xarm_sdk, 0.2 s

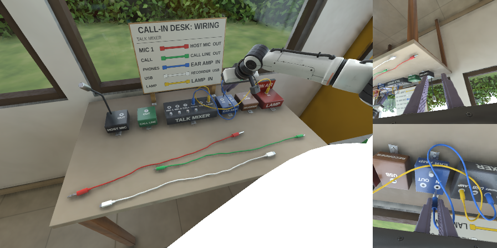R 567 -547 113, 54 -20 -82, 34 94 0, 14. L 418 358 194, 61 -55 -57, 67 74 0, 32. Base. Head -33 46. Camera 137 -44 532, 58 -38 -72, -54 -84 0
right.set_servo_cartesian([566.8, -546.6, 113.1, -179.8, 35.0, 160.3])
right.set_gripper_position(91)
left.set_servo_cartesian([418.4, 357.6, 194.4, 180.0, 55.0, 138.0])
left.set_gripper_position(215)
base.move(0.0, 0.0, 0.0)
head.move(-33.0, 46.1)

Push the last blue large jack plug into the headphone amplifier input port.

right.set_servo_cartesian([566.8, -546.6, 111.1, -179.8, 35.0, 160.3])
right.set_gripper_position(1)
base.move(0.0, -0.1, 0.0)
head.move(-32.9, 46.0)
